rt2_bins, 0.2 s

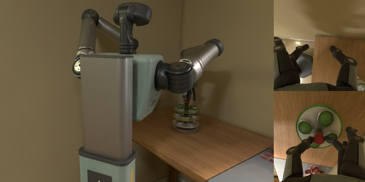R 627 -158 191, 0 1 -100, 99 -15 0, 29, tips 0 -25 145, 23 78 145, 0 21 146, -23 78 145. L 498 277 299, 24 44 -87, 87 -49 0, 59, tips 0 40 145, 23 -101 131, 0 -38 147, -23 -102 129. Base. Camera -836 -468 582, 88 41 -22, 42 -91 1

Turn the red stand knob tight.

0 128 128 128 128 128 124 226 128 128 128 128 127 128 128 129 129 128 128 128 128 128 128 128 128 128 134 128 128 128 128 128 128 128 128 128 128 128 128 128 128 128
